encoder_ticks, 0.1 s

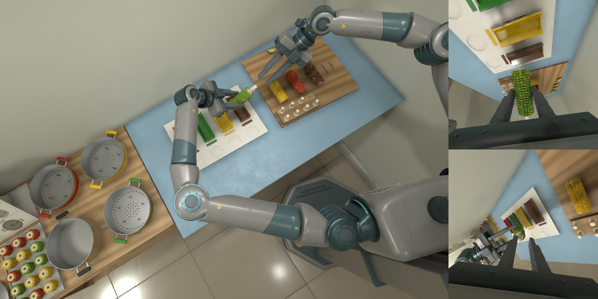R joints 110 -3 -103 62 -35 56 78, 633 271 264, -12 67 -73, -49 -68 -55, 30. L joints 111 68 -111 86 -41 71 103, 619 382 182, 12 -69 -71, 99 10 7, 45. Torso joints 617. Base. Camera 187 499 1086, 26 -1 -96, -27 -96 -7
3301,2018,881,2750,1648,2685,2939,30,3311,2821,788,3028,1586,2856,3225,45,617,0,0,2048

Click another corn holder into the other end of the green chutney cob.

3339,2053,815,2850,1611,2684,2962,30,3274,2826,840,3027,1568,2867,2937,33,617,0,0,2048
